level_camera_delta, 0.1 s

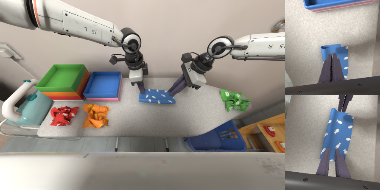R 154 401 299, -36 93 0, 0 0 100, 15. L 0 403 311, 16 99 0, 0 0 100, 2. Base. Head 0 55. Camera 1343, 0 82 57, 100 0 0

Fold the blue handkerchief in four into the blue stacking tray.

R500508488500500493485 L502508490500500497498 B500500500 E500500
